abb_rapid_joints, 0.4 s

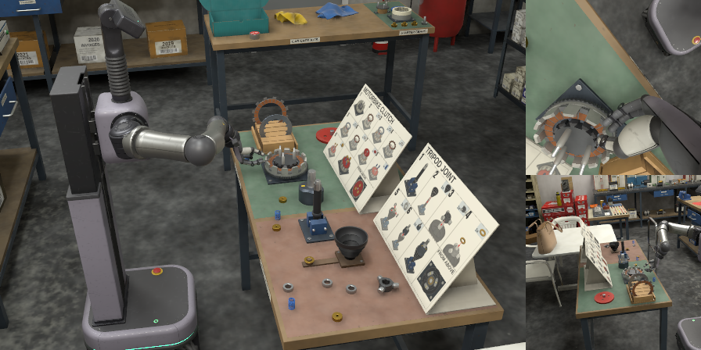R joints 101 43 72 127 -129 -69 -84, 501 -43 68, 96 6 -26, -26 12 -96, 12, tips 13 27 104, 20 52 106, 6 52 105, -8 34 56. Torso joints 666. Base. Camera 283 -1896 1123, 10 85 -52, 99 -13 -2
MoveAbsJ [101.1,43.1,72.3,126.8,-129.0,-68.5,-84.3], vmax, fine, tool0;
g_MoveTo 12.4;
Set_thumb [12.8,26.9,104.2];
Set_index [19.6,51.9,105.6];
Set_middle [5.8,51.9,105.3];
Set_ring [-8.3,33.6,55.6];
Set_torso [666.0];
Set_base [0.0,0.0,0.0];

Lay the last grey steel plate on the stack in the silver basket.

MoveAbsJ [103.1,42.9,84.7,122.4,-111.5,-67.0,-74.2], vmax, fine, tool0;
g_MoveTo 13.7;
Set_thumb [12.6,25.8,104.1];
Set_index [19.3,52.2,105.6];
Set_middle [5.8,51.4,105.1];
Set_ring [-8.4,34.0,55.5];
Set_base [0.0,0.1,0.0];
